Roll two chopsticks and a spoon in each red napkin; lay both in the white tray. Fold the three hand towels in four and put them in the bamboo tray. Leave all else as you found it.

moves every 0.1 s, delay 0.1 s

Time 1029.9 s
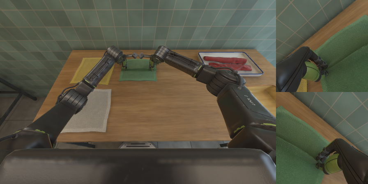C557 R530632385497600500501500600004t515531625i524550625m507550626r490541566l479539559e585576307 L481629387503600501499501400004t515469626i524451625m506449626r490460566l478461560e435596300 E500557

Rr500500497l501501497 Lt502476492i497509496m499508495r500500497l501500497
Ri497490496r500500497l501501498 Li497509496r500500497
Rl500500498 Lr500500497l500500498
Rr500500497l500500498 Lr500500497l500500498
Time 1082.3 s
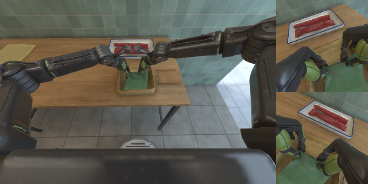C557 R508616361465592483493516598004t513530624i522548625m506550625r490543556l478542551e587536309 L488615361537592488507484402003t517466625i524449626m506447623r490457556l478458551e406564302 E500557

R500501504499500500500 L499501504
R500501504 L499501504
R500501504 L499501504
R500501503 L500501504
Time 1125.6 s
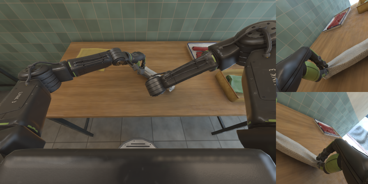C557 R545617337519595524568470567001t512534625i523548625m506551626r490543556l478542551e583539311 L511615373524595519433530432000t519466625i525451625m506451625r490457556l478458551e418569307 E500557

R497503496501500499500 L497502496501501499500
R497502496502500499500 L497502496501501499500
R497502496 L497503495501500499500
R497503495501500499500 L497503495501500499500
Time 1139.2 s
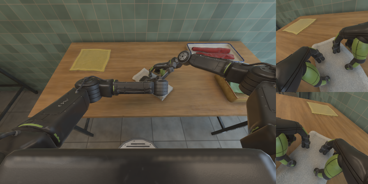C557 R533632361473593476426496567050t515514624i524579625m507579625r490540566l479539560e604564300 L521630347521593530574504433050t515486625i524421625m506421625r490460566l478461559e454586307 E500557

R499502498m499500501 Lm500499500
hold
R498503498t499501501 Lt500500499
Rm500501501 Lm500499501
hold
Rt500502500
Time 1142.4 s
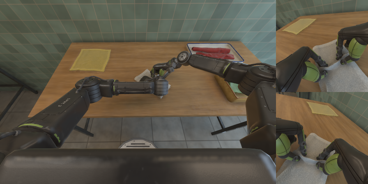C557 R533632361473593476426496567006t515532625i523549625m507556622r490540561l479540555e604564300 L521630348521593530574505433008t514466624i525450626m506436624r490460564l479461558e454586307 E500557

Rr500501497l500500498 Lm500505499r500500497l501500498
Rl500500498 L499503499l500500498
R500504498t502523492m500495498r500501498l500501498 Lm500505499r500500497l500500498
Lt503478492i495511495l500500498
R501503499r499501499 Lr499500497l500499498
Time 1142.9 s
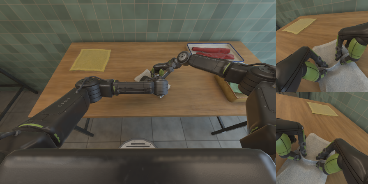C557 R533632361473593476426495567005t516533625i525549625m506556623r490541557l479540552e604564300 L521630348521593530575504434005t514465624i526451625m506439623r491460560l479461554e454586308 E500557

Ri495489495r499501499l500501499 Lr499499498l500499498
R500503498t501523492
Rr500501499 Li493512495m500505498r500499499l500499499
Rr500502499 Lr500499499l500499499
L499502498
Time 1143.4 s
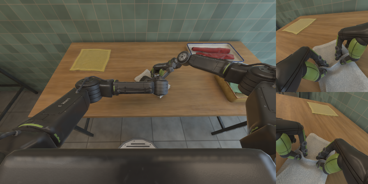C557 R533632361473593476426495567005t516534625i525551626m506557623r490543556l478542551e604564300 L521630348521593530575504433004t513463624i525449626m507439623r490459557l478459551e454586308 E500557

R500504499 Li495514494r500499499l500499499
L498503499r500499499
R500503498 Lr500499499
L499503499
R500503499 Li493513495
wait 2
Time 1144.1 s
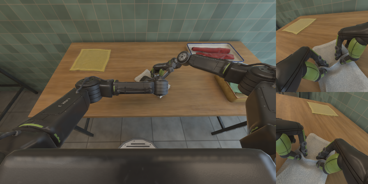C557 R533632361473593476426496567005t516534625i525551626m506557623r490543556l478542551e604564300 L521630348521593530575504433004t514463624i527449626m507440623r490457556l478458551e454586308 E500557

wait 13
R500501498 L499500499
R500498498 L499497499
R500494499 L499494499t503479492
R500491499 L499490499
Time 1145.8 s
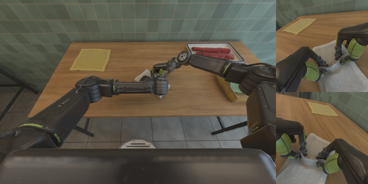C557 R533632361473593476426496567005t516534625i525551626m506557623r490543556l478542551e604564299 L521629347521593529574504433004t514464624i526450626m507440623r490457556l478458551e454586307 E500557

R500488499 L498488499
R499487498 L498488498
R499486499 L499487498m499504499
R499485499 L499485499
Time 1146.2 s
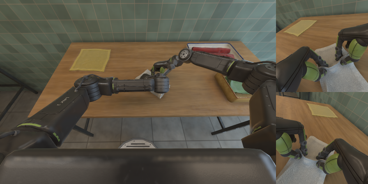C557 R533627360473593476426496567005t516534625i525551626m506557623r490543556l478542551e605561299 L521624347521593529574504433004t514463624i526450626m506440623r490457556l478458551e454584308 E500557

R500485500 L499485499
R500486499 L499486499
R499491499 L499491499m500504498
hold
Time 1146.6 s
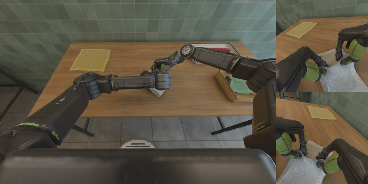C557 R533622360473593476426496567005t516534625i525551626m506557623r490543556l478542551e606559299 L521619347521593529574504433004t514464624i526450626m506441623r490457556l478458551e454582309 E500557

hold
hold
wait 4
R500492499 L499493499
R500485498 L498486500e499491504
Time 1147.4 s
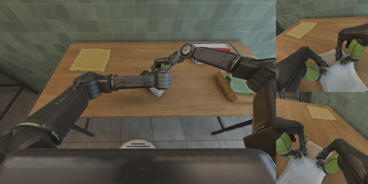C557 R533621360473593476426496567005t516534625i525551626m506557623r490543556l478542551e606559299 L521619347521593529574504433004t514464624i526450626m506441623r490457556l478458551e454582309 E500557

R500481498501501500500 L497482500500501500500
R499482497e503488499 L496482500
R499481496500501500500 L497482499500502500500
R500480496500502500500 L496480499500503500500e494484506
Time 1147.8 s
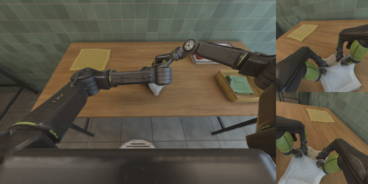C557 R533613360472593477427495568005t515534625i525551626m506557623r490543556l478542551e608553297 L520611347521593529573504432004t514464624i526450626m506441623r490457556l478458551e453577311 E500557

R499479495500505500500 L495478499501505500500e490476508
R498478494500507500500 L494478498501507500500e487473508
R498480493500508499500 L494480498500508500500e484474507
R497482493500509499500 L493482498499509500500e483476505
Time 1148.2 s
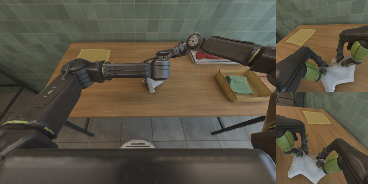C557 R533605358470593479432495573005t515534625i525551626m506557623r490543556l478542551e611548295 L519603347524593528568505426004t514464624i526450626m506441623r490457556l478458551e449570314 E500557

R496485492500509499500 L492485497500509499500e482480503
R496487492501509500500 L491488496500509499500e480482502
R494490490501509500500 L489490495500509500500
R493490489500509500500 L488490494500509500500
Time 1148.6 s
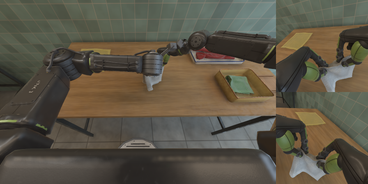C557 R531599355468593484443495582004t514534624i525551626m506557623r490543556l478542551e613541293 L516597346527593524557504418004t514464624i526450626m506441623r490457556l478458551e441559315 E500557

R492490489500509500500 L488490494500509500500t503478492
R491492489500509500500 L487492493500509500500
R491493488500509500500e497484499 L486493492500508500500
R490493487500509500500 L487493492500508500500
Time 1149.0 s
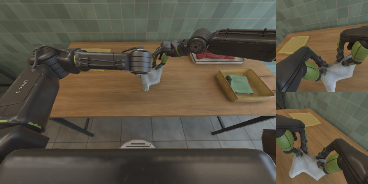C557 R527595350466593488454495589004t514535624i525551626m506557623r490543556l478542551e614534291 L511594343530593520546504411004t515464625i526449626m506441623r490457556l478458551e432557314 E500557

R490493486500509499500 L487492492500509500500
R490494486500509499500 L487493491500509500500
R490493486501508500500 L487493490501508500500
R491493485500508500500 L487493490500508500500m500504499
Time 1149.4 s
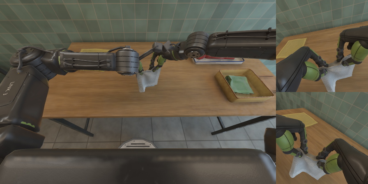C557 R523593345465593492466495594004t513535624i525551626m506558624r490543556l478542551e613530291 L506592340533593516534504406004t515464625i526449626m506441623r490457556l478458551e423556312 E500557

R492493484500508500500 L488493489500508500500
R491494483500508500500 L489493488500508500500
R492494482499508500500 L489494488499508500500
R492494481499508500500 L489494487499507500500e483502491
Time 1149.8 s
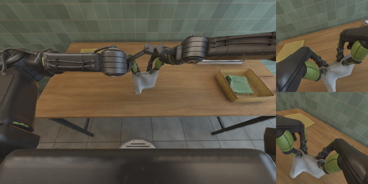C557 R519591338464593496477496597004t513535624i525551626m506558624r490543556l478542551e612529291 L501589335534593511522504403004t515464625i526449626m506441623r490457556l478458551e415555309 E500557

R492495481499507500500 L489494486499507500500
R492495481499507500500e491493505 L490495486499507500500
R493496481499507499500e490491506 L490495486499506500500
R493496481499506499500 L491495486498506500500
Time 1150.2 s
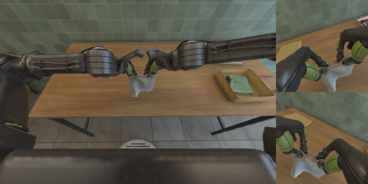C557 R515588330464593498488497599004t512536624i525551626m506558624r490543556l478542551e609527293 L497587329535593506512502401004t515464625i526449626m506442623r490457556l478458551e408555305 E500557

R493496482498505500500 L491495486498506500500
R494497483498505500500 L492496488499505500500
R497499489 L496497492
Lm500504498
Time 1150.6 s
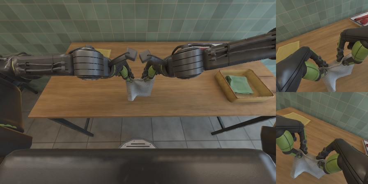C557 R512587323464593500496499600004t512536624i525551626m506558624r490543556l478542551e605524296 L494586324536593502504500400004t515464625i526449626m506442623r490457556l478458551e402554301 E500557

hold
hold
L499499500500500500500
hold
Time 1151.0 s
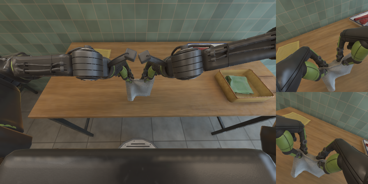C557 R512587323464593499496499600003t512536624i525551626m506558624r490543556l478542551e605524296 L494586324536593501503500400004t515464625i526449626m506442623r490457556l478458551e401554301 E500557

B500499500
B500496500
B499490500
B499483500
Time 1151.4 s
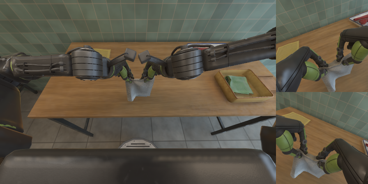C557 R513587323464593499496499600003t512536624i525551626m506558624r490543556l478542551e605524296 L494586324536593501503500400004t515464625i526449626m506442623r490457556l478458551e402554301 E500557

B498477500
B498471500
B497466500
B497461500
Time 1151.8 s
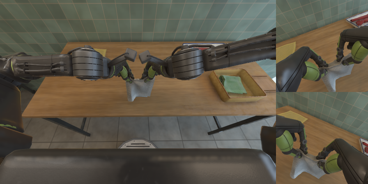C557 R513587323464593499496499600003t512536624i525551626m506558624r490543556l478542551e605524296 L495586324536593501503500400004t515464625i526449626m506442623r490457556l478458551e402554301 E500557

B497457500
B497452500
B496448500
B496445500
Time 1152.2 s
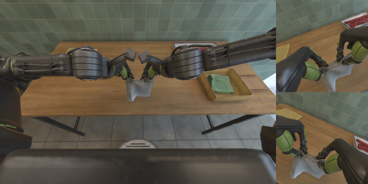C557 R513587323464593499496499600003t512536624i525551626m506558624r490543556l478542551e603524296 L494586324536593501503500400004t515464625i526449626m506442623r490457556l478458551e399554301 E500557

B496441500
B495438500
B495436500
B495435500
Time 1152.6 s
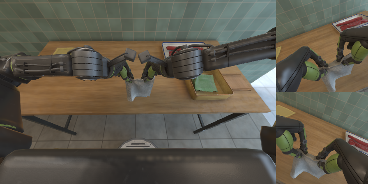C557 R512587323464593499496499600003t512536624i525551626m506558624r490543556l478542551e601524296 L494586323536593501503500400004t515464625i526449626m506442623r490457556l478458551e398554301 E500557

B495434500
B495434500
B496434500
B496434500
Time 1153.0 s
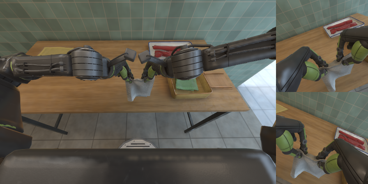C557 R512587323464593500496499600003t512536624i525551626m506558624r490543556l478542551e604524296 L494586324536593501503500400004t515464625i526449626m506442623r490457556l478458551e401554301 E500557

B495435500
B495437500
B495439500
R500499498 B496442500
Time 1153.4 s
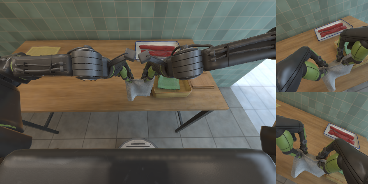C557 R512587323464593499496499600003t512536624i525551626m506558624r490543556l478542551e601524296 L494586324536593501503500400004t515464625i526449626m506442623r490457556l478458551e398554301 E500557

B496445500
B496449500
B497453500
B497458500
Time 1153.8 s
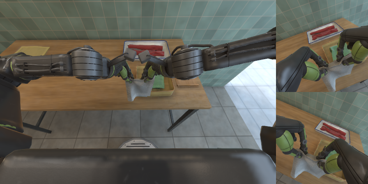C557 R512587323464593499496499600004t512536624i525551626m506558624r490543556l478542551e604524296 L494586324536593501503500400004t515464625i526449626m506442623r490457556l478458551e401554301 E500557

B497463500
B498468500
B498473500
B498479500
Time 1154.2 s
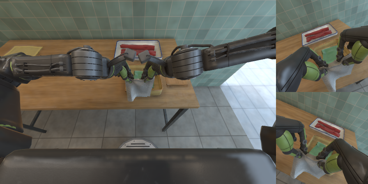C557 R512587323464593499496499600004t512536624i525551626m506558624r490543556l478542551e602524296 L494586324536593501503500400004t515464625i526449626m506442623r490457556l478458551e399554301 E500557

B499485500
B500491500
hold
hold
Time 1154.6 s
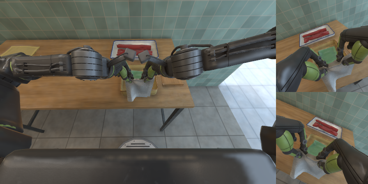C557 R512587323464593499496499600003t512536624i525551626m506558624r490543556l478542551e603524296 L494586324536593501503500400004t515464625i526449626m506442623r490457556l478458551e400554301 E500557

hold
hold
hold
R501499499500500500500 L501499499
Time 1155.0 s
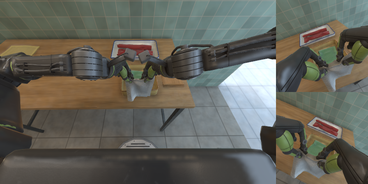C557 R512587323464593499496499600004t512536624i525551626m506558624r490543556l478542551e605524296 L494586324536593501503500400004t515464625i526449626m506442623r490457556l478458551e402554301 E500557

L501499499500500500500
hold
hold
hold
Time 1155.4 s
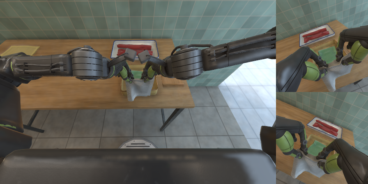C557 R512587323464593500496499600003t512536624i525551626m506558624r490543556l478542551e604524296 L494586323536593501503500400004t515464625i526449626m506442623r490457556l478458551e401554301 E500557

hold
hold
hold
hold
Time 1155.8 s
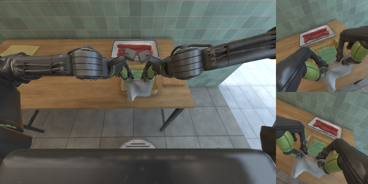C557 R512587323464593499496499600003t512536624i525551626m506558624r490543556l478542551e604524296 L494586324536593501503500400004t515464625i526449626m506442623r490457556l478458551e402555301 E500557

hold
hold
hold
hold
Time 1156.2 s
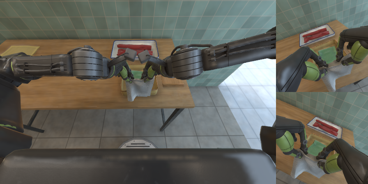C557 R512587323464593499496499600003t512536624i525551626m506558624r490543556l478542551e604524296 L494586324536593501503500400004t515464625i526449626m506442623r490457556l478458551e402555301 E500557

hold
hold
hold
hold
R501503497497500500500 L499502497497500500500
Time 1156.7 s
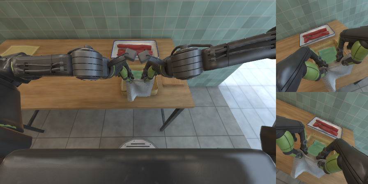C557 R512587323464593499496499600003t512536624i525551626m506558624r490543556l478542551e604524296 L494586324536593501503500400004t515464625i526449626m506442623r490457556l478458551e402555301 E500557

R501507495494500500500 L500505496495500499500
R500509494494500500500 L500507495494500499500
R500509494494501500500i496487495 L500508495494500499500
R501510494494501500500 L500509494494500500500
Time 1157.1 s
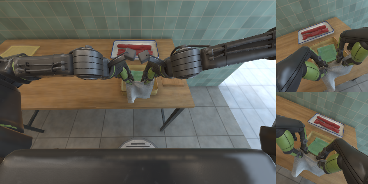C557 R512590321464593493496506600003t512536624i524550626m506558624r490543556l478542551e604525297 L494588322537593495504494400004t515464625i526450626m506442623r490457556l478458551e401556301 E500557

R501511494494500500500 L500510494495500500500
R501512493495499500500t504521492m499493497 L501512494495500500500
R501513494496500500500 L500513494495500500500
R501512497497500500500e499504502 L500512496
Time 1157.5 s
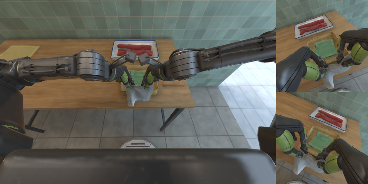C557 R512595319464592485496515599003t513535624i526548625m506557624r490543556l478542551e605528298 L495593320537592488504485401004t515464625i526450626m506442623r490457556l478458551e401558300 E500557

R501512501 L500511500
R501511506 L500511506
R501510510 L500510510
R501509511 L500509512
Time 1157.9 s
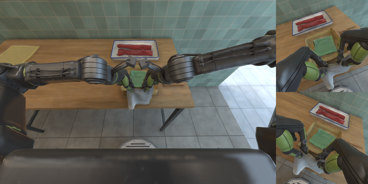C557 R513601319463591483496517598002t513535624i526548625m506557623r490543556l478542551e604531299 L495599320537592485504483402004t515464625i526450626m506442623r490457556l478458551e401562300 E500557

R501508512 L500507512
R500507511 L500506511
R500506511 L500506511
R501505512 L500506512
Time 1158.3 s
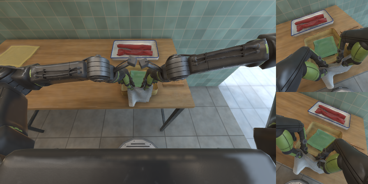C557 R513605325463591483497517598002t513535624i526548625m506557623r490543556l478542551e604534300 L495603326537592485504483402004t515464625i526450626m506442623r490457556l478458551e402564299 E500557

R501505512501500500500 L500505513501500500500e501499501
R501504512 L500504512
R500503512501500500500 L500503512501500500500
R500503513e495500503 L500503512501500500500
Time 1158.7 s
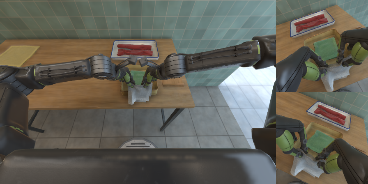C557 R513607330463592483497517599002t513535624i526548625m506557623r490543556l478542551e603536301 L495606331537592486504483402004t515464625i526450626m506442623r490457556l478458551e402564300 E500557

R501503513501500500500 L500503512
R501501512502500500500 L500502512502500500500
R501501511 L499501512
R500500511 L500500511
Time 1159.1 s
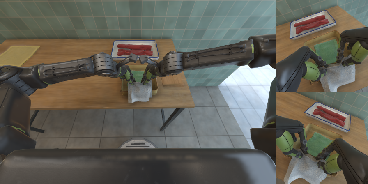C557 R513609337463592485497515599002t513535624i526548625m506557623r490543556l478542551e602537302 L496608338537592487504485401004t515464625i526450626m506442623r490457556l478458551e403565300 E500557

R500499510501500500500 L500499510501500500500
L499499506
R500499501
R500499499
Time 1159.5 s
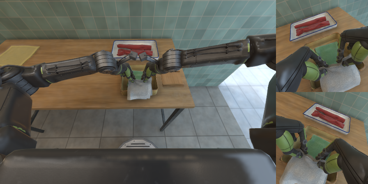C557 R513610340463592486497514599003t513535624i526548625m506557623r490543556l478542551e601537302 L495608342537592488504485401004t515464625i526450626m506442623r490457556l478458551e404565300 E500557

hold
hold
hold
hold
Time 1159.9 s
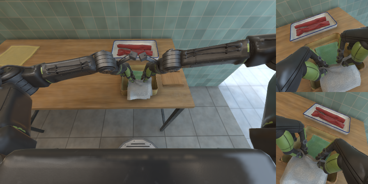C557 R513610341463592486497514599002t513535624i526548625m506557623r490543556l478542551e601537302 L495608342537592488504486401004t515464625i526450626m506442623r490457556l478458551e404565301 E500557

R501499500 L500499500
R501499502 L500499502
R500500503 L500500504
R500500504 L500500505501501500500
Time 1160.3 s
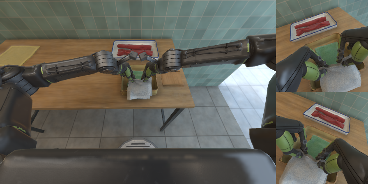C557 R513610341463592486497514599003t513535624i526548625m506557623r490543556l478542551e601537302 L495608342537592488504486401004t515464625i526450626m506442623r490457556l478458551e404566301 E500557

R500500504 L500500505
R500500504 L499500504
R500500504 L499500504
R500500504 L499500505
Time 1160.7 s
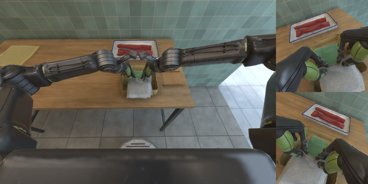C557 R513610343463592486497514599003t513535624i526548625m506557623r490543556l478542551e600537303 L496608345537592488503486401004t515464625i526450626m506442623r490457556l478458551e405566301 E500557

R501500504 L500501505
R501501505 L500501504
R501501504 L500500504
R500500504e496498502 L499500505
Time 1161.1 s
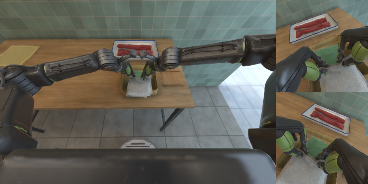C557 R513611346463592486497514599003t513535624i526548625m506557623r490543556l478542551e600538303 L496609347537592488503486401004t515464625i526450626m506442623r490457556l478458551e405566301 E500557

R500500504 L499500505500501500500
R500500504 L499501504
R501501504 L500501504
R501500504 L500500504
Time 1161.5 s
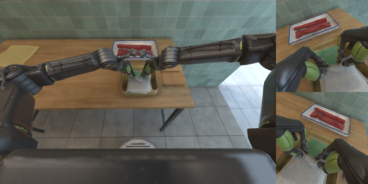C557 R513612348463592486497514599003t513535624i526548625m506557623r490543556l478542551e599538304 L495610349537592488502486401004t515464625i526450626m506442623r490457556l478458551e406566301 E500557

R501500504500501500500 L500500505
R500500504 L500500505
R500501504 L499500504
R500500504 L499500504
